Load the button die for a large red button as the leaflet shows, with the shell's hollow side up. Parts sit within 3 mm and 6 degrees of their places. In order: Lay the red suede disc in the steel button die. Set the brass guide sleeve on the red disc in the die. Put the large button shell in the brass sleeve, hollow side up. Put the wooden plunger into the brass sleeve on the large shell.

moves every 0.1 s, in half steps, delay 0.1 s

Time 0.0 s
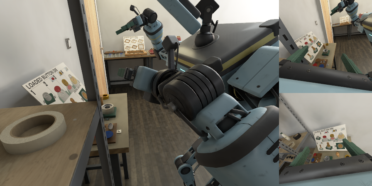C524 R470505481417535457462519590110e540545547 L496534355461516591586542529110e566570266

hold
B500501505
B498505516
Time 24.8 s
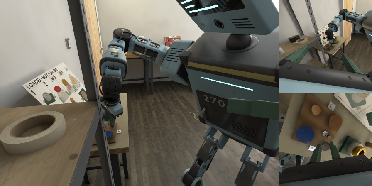C524 R459600403478595521432469567028e478515463 L539534309427516567566542562110e639570256

R485480545469510520500e536550616
R485482543469510520500
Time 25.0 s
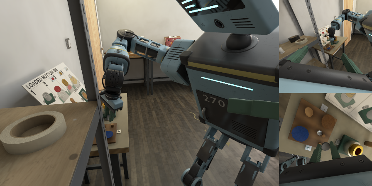C524 R457598407472595511437473573028e482520476 L539534309427516567566542562110e639570256

R487484541471510518500
R487484543471510518500
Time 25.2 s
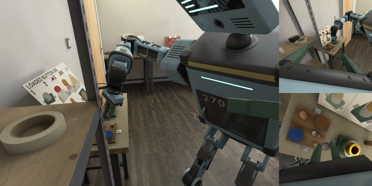C524 R456596412465594501442477578028e488528487 L539534309427516567566542562110e639570256

R485486549471510520500
R486486551469510520500
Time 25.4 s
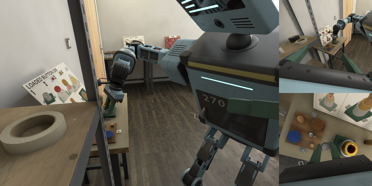C524 R454594416459591493446482582028e495541498 L539534309427516567566542562110e639570256

R486486553471510518500e593644562
R484486557471512518500e599624543
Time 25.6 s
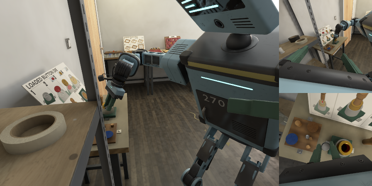C524 R453592423450585482451490587028e505557504 L539534309427516567566542562110e639570256

R484488561473512518500e602608529
R488490553479508514500
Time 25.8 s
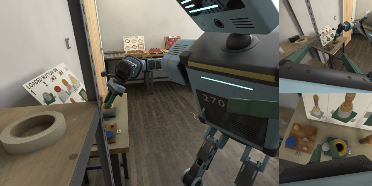C524 R451591427445581477454494589028e516569508 L539534309427516567566542562110e639570256

R491492539485506511500
R495496520
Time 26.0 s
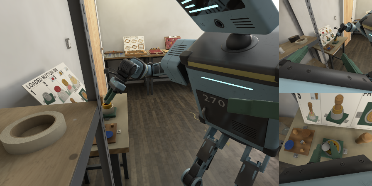C524 R450590433441576473457498590028e523575508 L539534309427516567566542562110e639570256

hold
R500500500498500500500
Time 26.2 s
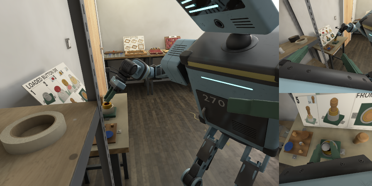C524 R450589434439574472458499591028e524576508 L539534309427516567566542562110e639570256

hold
hold
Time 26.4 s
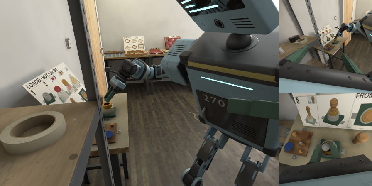C524 R450590434439574472458500591028e525577508 L539534309427516567566542562110e639570256

hold
R496510504
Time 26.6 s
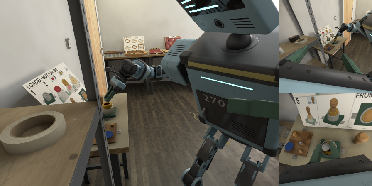C524 R450590434439574472458500591028e525577508 L539534309427516567566542562110e639570256

R495520508
R496522506
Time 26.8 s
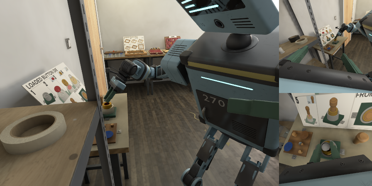C524 R449592435439574472458500591028e526577508 L539534309427516567566542562110e639570256

R498518502
hold
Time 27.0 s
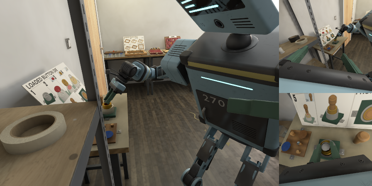C524 R449594435439574472458500591028e527578508 L539534309427516567566542562110e639570256

hold
hold
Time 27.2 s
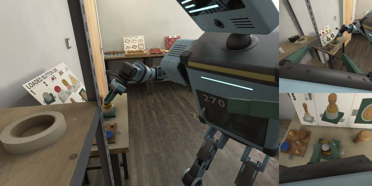C524 R449594435439574472458500591028e527578508 L539534309427516567566542562110e639570256

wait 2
R500500500500500500524
hold
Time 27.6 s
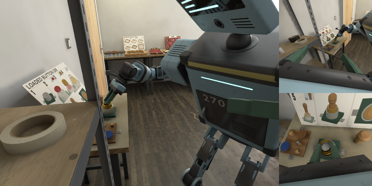C524 R449594435439574472458500591035e527578508 L539534309427516567566542562110e639570256

hold
hold
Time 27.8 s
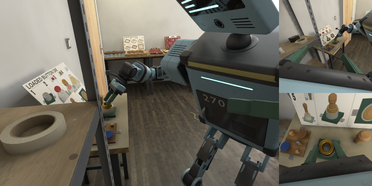C524 R449594435439574472458500591052e527578508 L539534309427516567566542562110e639570256

hold
hold
R504480504
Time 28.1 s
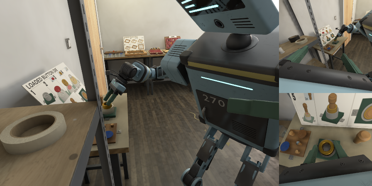C524 R449594435439574472458500591052e527578508 L539534309427516567566542562110e639570256

R505460512500502498500
R492464529501510492500
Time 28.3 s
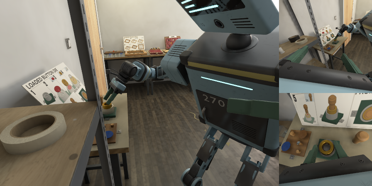C524 R450590437439574472458500591052e527577509 L539534309427516567566542562110e639570256

R477480544503520486500
R470492552505528480500
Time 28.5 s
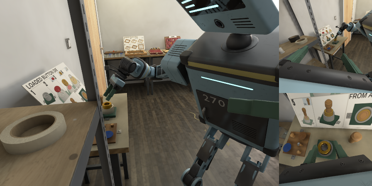C524 R447587441441578477465501594052e524575509 L539534309427516567566542562110e639570256

R470500552505530480500
R468504554505528480500
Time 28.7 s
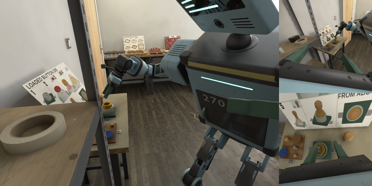C524 R444587447446582484476502597052e521572509 L539534309427516567566542562110e639570256

R466506557505528480500
R464508561505528480500
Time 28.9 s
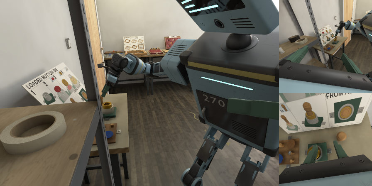C524 R440588453451587491486502599052e518569508 L539534309427516567566542562110e639570256

R464512559505526482500
R469510550505520486500
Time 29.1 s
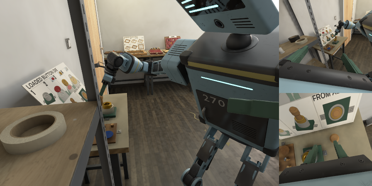C524 R437589460457590497496501600052e515566508 L539534309427516567566542562110e639570256

R479506538503514490500
R487504519502508496500
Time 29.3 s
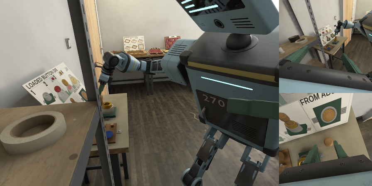C524 R434590464461592500501500600052e514565508 L539534309427516567566542562110e639570256

R496502506
hold
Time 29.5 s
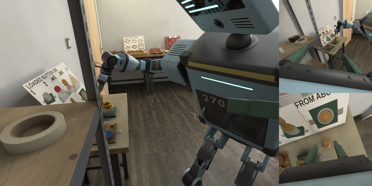C524 R434590465461592501503500600052e513564508 L539534309427516567566542562110e639570256

R500500500
hold
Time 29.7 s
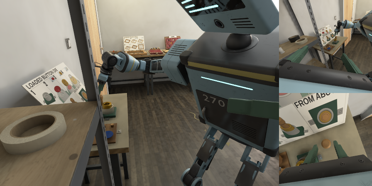C524 R434590465461592501503500600052e513564508 L539534309427516567566542562110e639570256

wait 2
R500518500
R498536500
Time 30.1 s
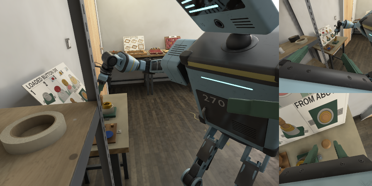C524 R433590465460592501503500600052e514565508 L539534309427516567566542562110e639570256

R496544500
R494540500
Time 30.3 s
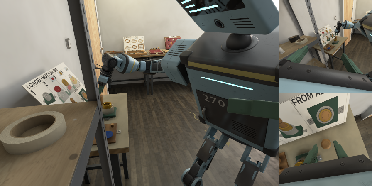C524 R433595465461592501503500600052e515566508 L539534309427516567566542562110e639570256

R494536500
R494530500
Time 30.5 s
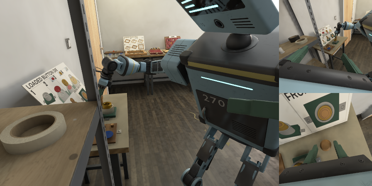C524 R433599465461592501503500600052e515566508 L539534309427516567566542562110e639570256

R496518500
hold
